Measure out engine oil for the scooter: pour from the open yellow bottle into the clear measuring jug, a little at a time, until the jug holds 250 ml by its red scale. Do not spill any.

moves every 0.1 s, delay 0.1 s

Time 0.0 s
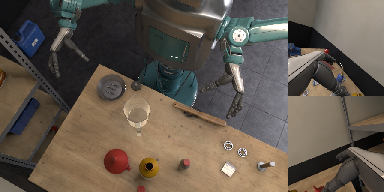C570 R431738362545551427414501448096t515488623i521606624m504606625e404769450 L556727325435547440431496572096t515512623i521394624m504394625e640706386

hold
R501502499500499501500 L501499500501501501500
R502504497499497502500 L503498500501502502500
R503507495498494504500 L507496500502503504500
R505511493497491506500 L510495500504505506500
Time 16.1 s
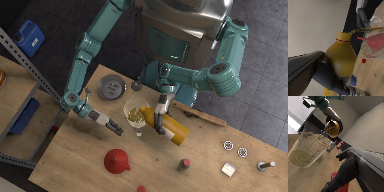C570 R460816325540589479574455450096t515488623i521606624m504606625e432791413 L518792320523567430549554568072t517501626i521415626m504414626e561720343

hold
L499498501499500499500
hold
hold
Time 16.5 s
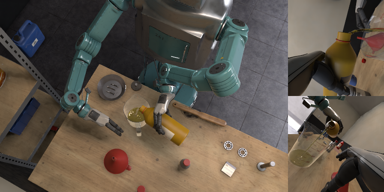C570 R460816325540589479574455450096t515488623i521606624m504606625e432791413 L518792320524566429550554567072t517501626i521415626m504414626e561720343

hold
L500498500500500499500
hold
L500498501499500499500
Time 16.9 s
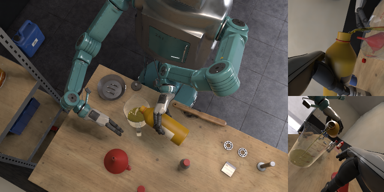C570 R460816325540589479574455450096t515488623i521606624m504606625e432791413 L518792320524566429550554567072t517501626i521415626m504414626e560720343

hold
hold
hold
hold
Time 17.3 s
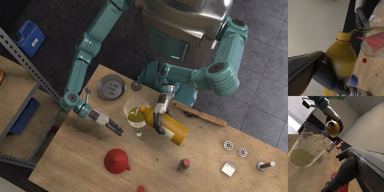C570 R460816325540589479574455450096t515488623i521606624m504606625e432791413 L518792320525565428551554567072t517501626i521415626m504414626e560720344

hold
hold
L500498501500500499500
L500498501499500499500
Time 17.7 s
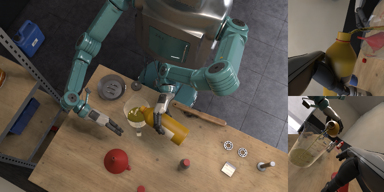C570 R460816325540589479574455450096t515488623i521606624m504606625e432791413 L518792320525565428551554567072t517501626i521415626m504414626e560720344

L499498501499500499500
hold
L500498500499500499500
hold
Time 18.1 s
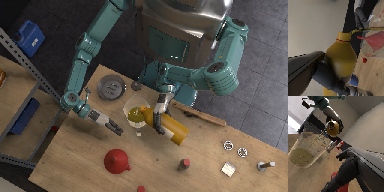C570 R460816325540589479574455450096t515488623i521606624m504606625e432791413 L518792320526564428551554566072t517501626i521415626m504414626e559720344

L500498501499500499500
hold
L499498501500500499500
hold
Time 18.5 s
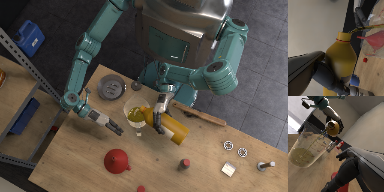C570 R460816325540589479574455450096t515488623i521606624m504606625e432791413 L518791320526563427552554566072t517501626i521415626m504414626e559720344

hold
hold
hold
hold
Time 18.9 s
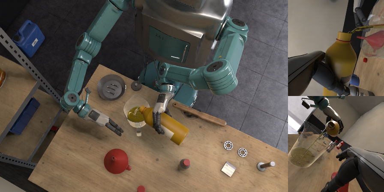C570 R460816325540589479574455450096t515488623i521606624m504606625e432791413 L517791320527563427552554566072t517501626i521415626m504414626e559720345

L500499501499500499500
hold
L500499500499500499500
L500498500
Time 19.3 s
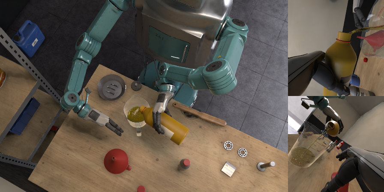C570 R460816325540589479574455450096t515488623i521606624m504606625e432791413 L517791320527562426553554565072t517501626i521415626m504414626e558720345

L500498501500500499500
L500498501500500499500
L500498501499500499500
hold
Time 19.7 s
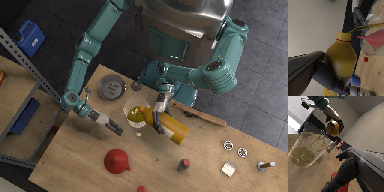C570 R460816325540589479574455450096t515488623i521606624m504606625e432791413 L518791320528561426554554565072t517501626i521415626m504414626e558720345

hold
L499499500500500499500
hold
hold
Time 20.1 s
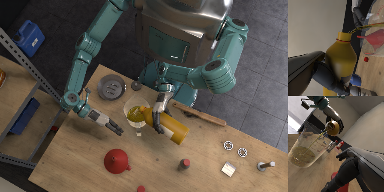C570 R460816325540589479574455450096t515488623i521606624m504606625e432791413 L517790320529560426554554565072t517501626i521415626m504414626e557720345

L500499501
hold
hold
L500500500500500501500
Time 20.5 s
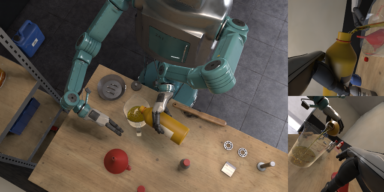C570 R460816325540589479574455450096t515488623i521606624m504606625e432791413 L517790320529560426555554565072t517501626i521415626m504414626e557720345

L500500500501500502500
L501500500502500502500
L501500500501500502500
hold
